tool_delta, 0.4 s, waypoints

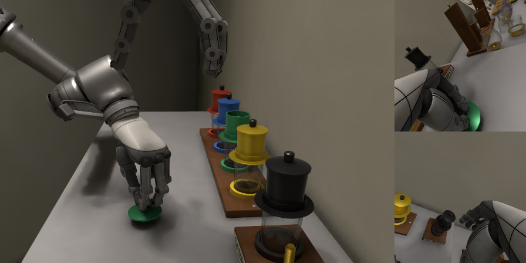R -38 48 410, 0 100 0, 97 0 -22, 104, tips 9 -10 133, 25 112 135, 7 113 135, -11 113 131. L -88 302 502, 6 100 -6, -73 8 68, 5, tips 16 -38 134, 26 -58 135, 6 -59 135, -11 -43 68. Camera 344, 1 32 95, 100 -2 0

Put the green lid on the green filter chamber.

R500500500t500500500 L449495440500500500495t500493498i499505498m500504498r500499495
